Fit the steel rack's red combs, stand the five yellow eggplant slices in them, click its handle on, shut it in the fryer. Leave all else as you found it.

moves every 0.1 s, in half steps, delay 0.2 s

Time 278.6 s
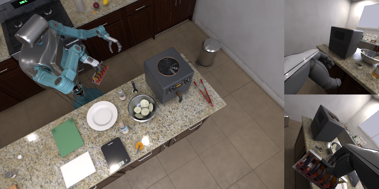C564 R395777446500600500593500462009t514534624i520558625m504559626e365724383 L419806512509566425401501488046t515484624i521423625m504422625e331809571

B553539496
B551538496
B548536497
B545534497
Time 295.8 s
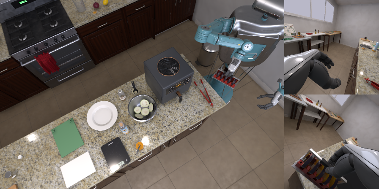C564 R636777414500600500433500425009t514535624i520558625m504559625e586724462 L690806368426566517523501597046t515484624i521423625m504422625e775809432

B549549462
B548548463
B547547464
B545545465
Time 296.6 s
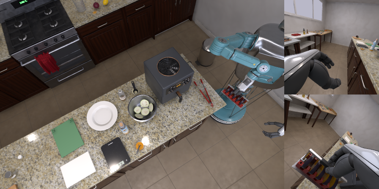C564 R643777377500600500419500442009t514535624i520558625m504559625e605724436 L686806321432566532543500590046t515484624i521423625m504422625e782809365

B529530478
B524526481
B520521484
B516516487
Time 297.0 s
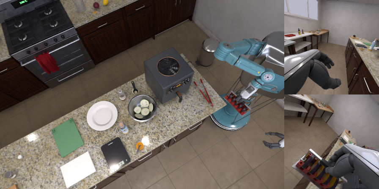C564 R644777365500600501415500448009t514535624i520558625m504559625e610724426 L682806306434566537550500587046t515484624i521423625m504422625e782809343

B511511491
B506506495
B502503498
B502503495
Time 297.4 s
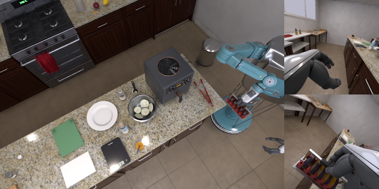C564 R643777360500600501413500450009t514535624i520558625m504559625e611724423 L680806300436566539552500585046t515484624i521423625m504422625e781809334

B505506489
B508510481
B512514474
B515518468
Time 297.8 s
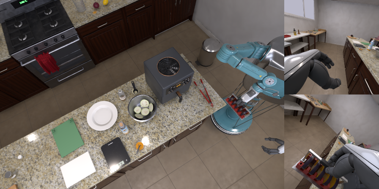C564 R642777361500600500412500453009t514535624i520558625m504559625e613724424 L677806299437566541555501584046t515484624i521423625m504422625e779809329

Rt500520492 B518521462
B521523456
B523526450
B526529444
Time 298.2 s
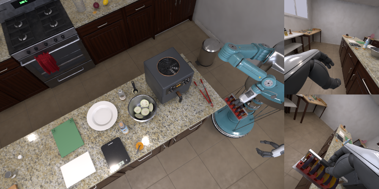C564 R639777360500600500407500464009t514535624i520558625m504559625e616724426 L666806295442566548564501577046t515484624i521423625m504422625e771809313

B528532439
B531534435
B533535432
B535537428
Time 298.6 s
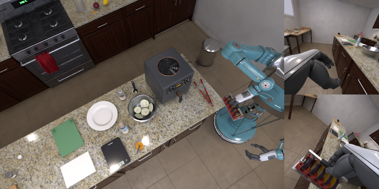C564 R632777361500600500402500482009t514535624i520558625m504559625e622724429 L647806291452566558577501563046t515484624i521423625m504422625e753809290

B536538425
B537540422
B538541420
B539541418
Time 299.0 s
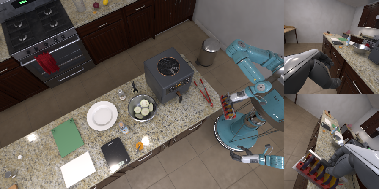C564 R624777362500600500400500505009t514535624i520558625m504559626e631724432 L623806291467566568590501544046t515484624i521423625m504422625e726809266

B540542418
B540542418
B539542418
Rt502520492 B539541419
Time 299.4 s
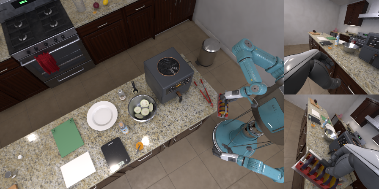C564 R617777366500600500405500530009t514535624i520558625m504559626e640724432 L597806298485566574598501520046t515484624i521423625m504422625e690809247

B538540420
B537540422
B536539425
B534537429
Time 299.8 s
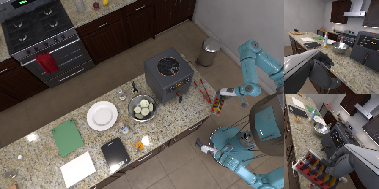C564 R610777372500600500415500553009t514535624i520558625m504559625e650724430 L575806311504566575600500495046t515484624i521423625m504422625e652809239

B532535432
B530533436
B528530441
B526528446
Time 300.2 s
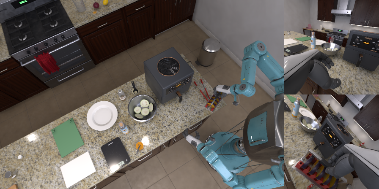C564 R606777378500600500428500569009t514535624i520558625m504559625e657724426 L558806326520566573596500474046t515484624i521423625m504422625e619809239

B523526451
B520523456
B517520463
B514516469
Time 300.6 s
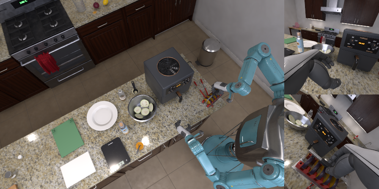C564 R604777383500600500440500580009t514535624i520558625m504559626e661724423 L548806339531566569591500459046t515484624i521423625m504422625e595809243

B511513476
B508509482
B504506489
hold
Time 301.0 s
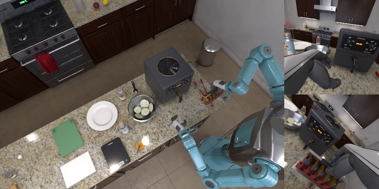C564 R603777386500600500446500584009t514535624i520558625m504559626e664724421 L544806346536566566588500452046t515484624i521423625m504422625e583809247

hold
hold
hold
hold
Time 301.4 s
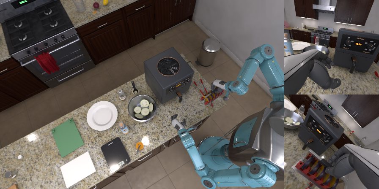C564 R604777386500600500447500585009t514535624i520558625m504559626e664724420 L545806347536566566587501451046t515484624i521423625m504422625e582809247

hold
hold
hold
hold
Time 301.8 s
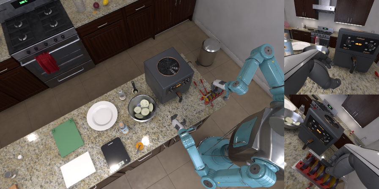C564 R603777386500600500447500585009t514535624i520558625m504559626e664724420 L544806347536566566587501451046t515484624i521423625m504422625e582809247

hold
hold
hold
hold
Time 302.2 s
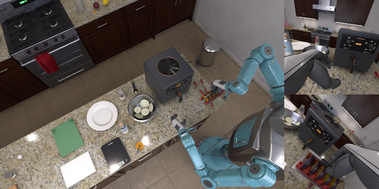C564 R603777386500600500447500585009t514535624i520558625m504559626e664724420 L544806347536566566587501451046t515484624i521423625m504422625e582809247

hold
L501512518506500498500
L500526538512500493500
L500542556516500489500
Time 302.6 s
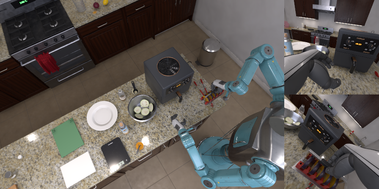C564 R603777386500600500447500585009t514535624i520558625m504559626e664724420 L544807348537564567587501451046t515484624i521423625m504422625e583809248

L499552570520500489500
L499556576522500489500
Rt503519493 L499556578521500487500
L501554578523500487500e502494552
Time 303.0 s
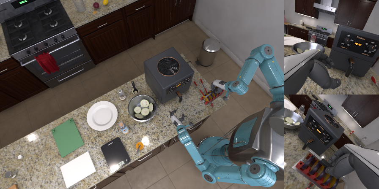C564 R603777386500600500447500585009t514535624i520558625m504559626e664724420 L545816362542552575587500451046t515484624i521423625m504422625e587813258

L503554578522500489500e488484547
L505546568516500491500e494486550
L511536558510498496500e506492552
L516522543e512494542
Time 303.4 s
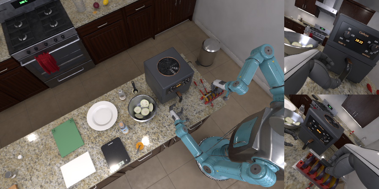C564 R603777386500600500447500585009t515535624i520558625m504559625e664724420 L545827379547536581587500450046t515484624i521423625m504422625e587811269

L515514529e509496528
L509504514500500500500e505498514
L502502504e500500506
L498500500
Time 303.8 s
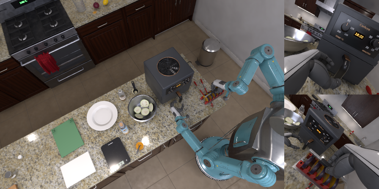C564 R603777386500600500447500585009t515535624i520558625m504559625e664723420 L548830386547534582587500450046t515484624i521423625m504422625e589810276

hold
hold
hold
hold
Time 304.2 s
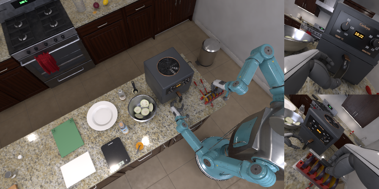C564 R603777386500600500447500585009t515535624i520558625m504559625e664724420 L548830386547534582587500450046t515484624i521423625m504422625e589810276

hold
hold
Rt501523491i500486494m500491496 L506504510t500497500i500503500m500503500
Rt502525490i500485494 L511508520t500495500i500505500m500505500
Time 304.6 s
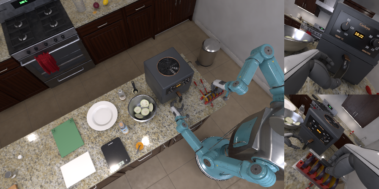C564 R603777386500600500447500585009t515535624i520558625m504559625e664724420 L548830386547534582587500450046t515484624i521423625m504422625e589810276

Rt502525489i499484493m501490495 L513508525
L513508527500502500500t500496500i500504500m500505500
L515510525t500497500i500504500m500505500
L513508523t500497500i500504500m500505500
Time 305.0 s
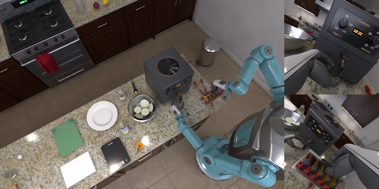C564 R603777386500600500447500585008t514535624i519558625m505558625e664724420 L551832391547534581587500450036t515479624i521428625m504428625e590809281

Ri501485494m499491496 L509504516t500497500i500504500m500505500
Lt500496500i500504500m500505500
Li500504500m500505500
Lt500496500i500504500m500505500
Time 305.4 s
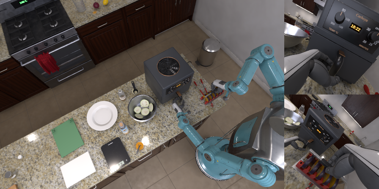C564 R603777386500600500447500585008t514535624i521558625m504559625e664724420 L553833394547534581586500450027t515476624i521433625m504434625e591808284

Lt500496500i500504500m500499500
Lt500496500i500504500
Lt500496500
Ri499484493m501490495 L502500498t500496499i500503499m500504499
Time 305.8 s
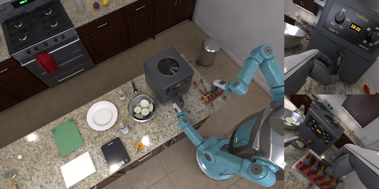C564 R603777386500600500447500585008t514535624i521558625m504559625e664724420 L552833394547534581586500450021t515472624i521437626m504434626e591808284

L504500492t501487496i500510497m500508498
L507500486t502478492i499516494m500510497
L509500480t502478492i499517493m500511496
L513500469t502478492i499519492m500513495
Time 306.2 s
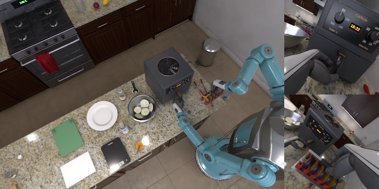C564 R603777386500600500447500585008t514535624i521557625m505559625e664724420 L553833393547534581586500450017t515468623i521437626m504434626e592809283

L522500453i499517494
R496496498 L529500439m501510497
R480502499 L531500429t502477491i499511496m501507497e508530410
R458506500500502502500 L533500424502500498500e504522408
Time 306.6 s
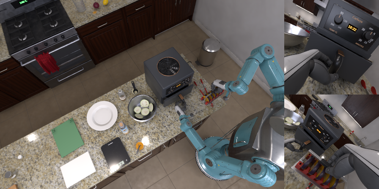C564 R603777386500600500447500585008t514535624i521557625m505559625e664724420 L559833385547535581586500449012t516468624i521444624m504439625e594815272

R436512499 L531500425
R420516500502504502500 L531498425
R412518502502504504500 L531498425
R410518500502504504500 L531498425
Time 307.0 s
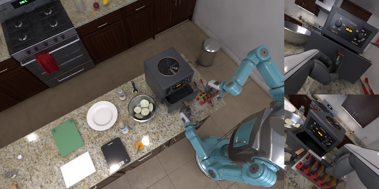C564 R591780387500600500448500586008t514535624i521557625m505558625e655726417 L567833371548534581586500450011t516467623i522444624m504439625e598819255

R412518500502504504500t504526489m500491496 L529498425
R412518500502504504500e450514462 L529498427
R412518502502504504500e450516458 L521498437
R414518500e450518454 L514498451
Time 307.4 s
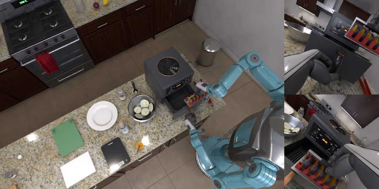C564 R573785387498600501451498587008t514535624i521557625m506559625e644730409 L575833357548534581586500449011t516467623i522443624m504439625e605821240

R428514499500502504500e460518462 L503498472
R446508500500502506500e473512471
R470502501 L490498492
L490498492
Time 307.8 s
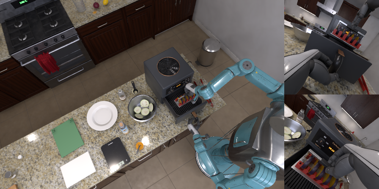C564 R557789388496600502453496588008t515535624i521557625m506559625e635734401 L579833351548534581586500449011t516467623i522444624m504439625e608821234

hold
hold
hold
hold
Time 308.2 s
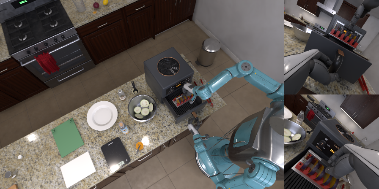C564 R556789388495600502453496588008t515535624i521557625m506559625e634734400 L579833351548534581586500449011t516467623i522444624m504439625e608820234

R498494498
hold
Lt500478492i499510496
hold
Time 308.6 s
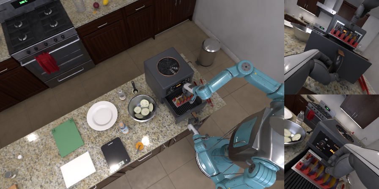C564 R556789388495600502453496588008t515535624i521557625m506559625e634734400 L579833351548534581586500449011t516467623i522444624m504439625e608820234

hold
hold
hold
R498518498502502498500
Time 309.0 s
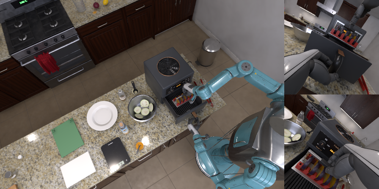C564 R556789388495600502453496588008t515535624i521557625m506559625e634734400 L579833351548534581586500449011t516468623i522444624m504439625e608820234

R496540500504502496500
R496560500
R498566500
R498572498
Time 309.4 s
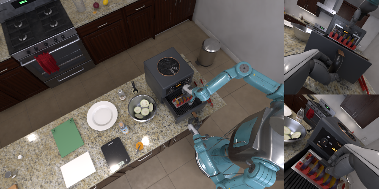C564 R556796388497600504454495589008t514535624i521557625m506559625e632738399 L579833351548534581586500449012t516468624i522444624m504439625e608820234

R498572498e492538496
R498570498e492536494
R500562498e494532494
R500544498e496524496
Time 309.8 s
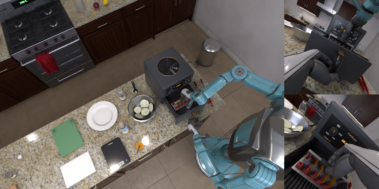C564 R556813388497600504454495589008t515535624i521557625m506559625e631747399 L579833351548534581586500449012t516468624i522444624m504439625e608821234

R500526498e496514496
R500510498e498506498
hold
hold
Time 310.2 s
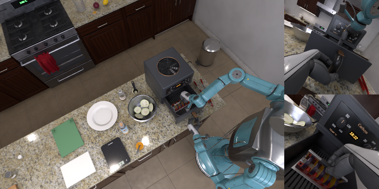C564 R556819388496600504454495589008t515535624i521557625m506559625e630751398 L579833351548534581586500449011t516468623i522444624m504439625e608820234

hold
R498504500t502514496i499492497m500495498
R498502500t500499500i500499500m500499500
Ri500501500m500501500
Rt500499500i500502500m500502500
Rt500499500i500502500m500503500
R498498498t500498500i500503500m500503500
R498488500t501492500i500508500m500508500
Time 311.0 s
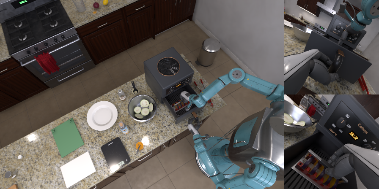C564 R556820388496600504454495589014t514532624i521560625m506561626e630751398 L579833351548534581586500449011t516468623i522443624m504439625e607820234

R498474500i500508500m499508500
R500458500
R502444498t500498500i500503500m499502500
R512440499e511460512
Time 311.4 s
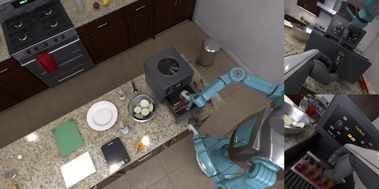C564 R556814388496600504454495589029t515525624i521568625m505569626e631748399 L579833351548534581586500449011t516468623i522444624m504439625e607820234

R524444501e521458521 L488498497
R536448502e525458527 L480498509
R542450502 L473498523
R546452504 L464500542
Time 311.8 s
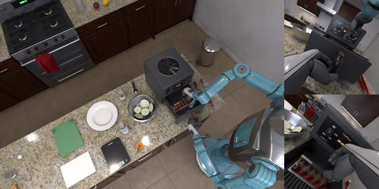C564 R561802388496600504454495588030t515524624i521569625m505569626e635740403 L578833352548533581586500449011t516468624i522444624m504439625e607821235

R544452502 L456500552
R536460502 L455498558
R528470503 L455498558
R514484501 L453500558
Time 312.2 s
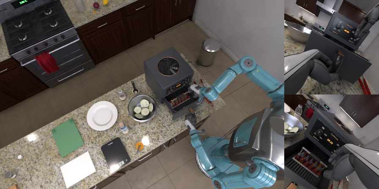C564 R570792389496600504454495588030t515524624i521569625m505569626e642733409 L572833363548533581586500449011t515467623i522444624m504439625e602821246

L453500560
R498500498 L455500560
L455498558
L455498558500496502500
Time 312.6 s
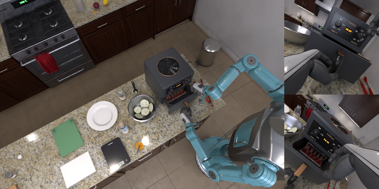C564 R572790389496600504454495589030t515524624i521569625m505569626e643732410 L564833376548533581586500449011t515467623i522444624m504439625e595818261

L454498556
L460500548
L466500538
L471500527498498500500
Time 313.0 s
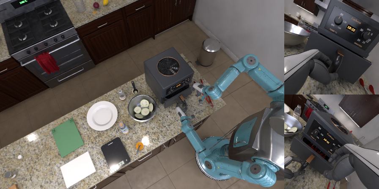C564 R572790389496600504454495589030t515524624i521569625m505569626e643732410 L557833389548533581586500450010t515466623i522444624m504439625e591812275

L477500519
L479500513
L478500511i499508497m500508497
L482500505
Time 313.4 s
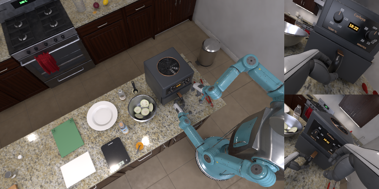C564 R572790389496600504454495589030t515524624i521569625m505569626e643732410 L554833394548534581586500450009t515466623i522444624m504439624e590808283

hold
hold
hold
hold
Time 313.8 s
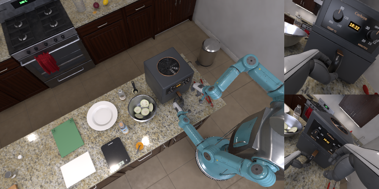C564 R573790389496600504454495589030t515524624i521569625m505569626e643732410 L554833396547534581586500450008t515465623i521444624m504440625e590807285

L488500493
Lt500490496i499504498m500504498
L490500490t500501500i500501500m500501500
Li500499500m500499500
L492500490t500501500i500498500m500498500
L494500490i500498500m500498500
Lt500500499i500498499m500498499
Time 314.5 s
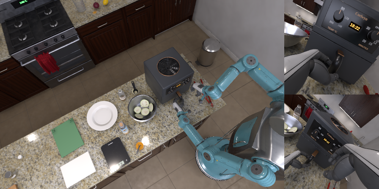C564 R572790389496600504454495589030t515524624i521569625m505569626e643732410 L553833395547534581587500450015t515469624i521442624m504438625e590807284

L491498488t500507500i500490500m500492499
L485492475t500515500i500482500m500484499
L480486465t500519500i500478500m500484500
L482482461t500511501i500489501m500491501
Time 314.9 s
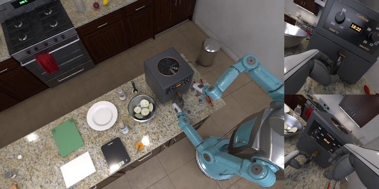C564 R572790389496600504454495589030t515524624i521569625m505569626e643732410 L551833393547534582587500450032t515477624i521431624m504429624e589808281

L484476459t500503501i500497501m500498501
L486472453t500498500
L486468447t500498500i500502500
L484466445
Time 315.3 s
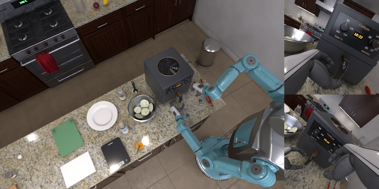C564 R572790389496600504454495589030t515524624i521569625m505569626e643732410 L548828384547534582587500450052t515487625i521420625m504420625e586809272

L486470451
L490474460
L495484476
L498494490
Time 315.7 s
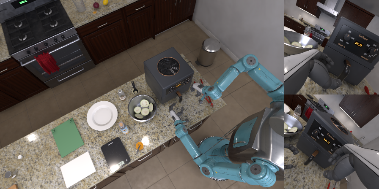C564 R572790389496600504454495589030t515524624i521569625m505569626e643732410 L545821373547534582587500451050t515486624i521421625m504420625e583810262

hold
hold
L500500500
hold
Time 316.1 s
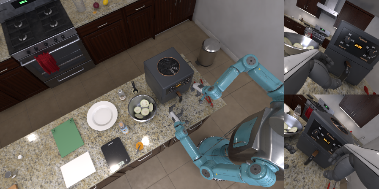C564 R572790389496600504454495589030t515524624i521569625m505569626e643732410 L544821372547534582587500450050t515486624i521421625m504420625e583810260

hold
hold
hold
hold
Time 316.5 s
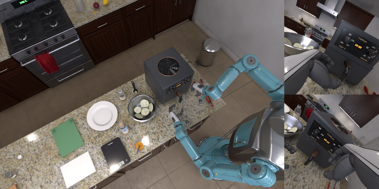C564 R572790389496600504454495589030t515524624i521569625m505569626e643732410 L544821372547534582587500450050t515486624i521421625m504420625e583810260

hold
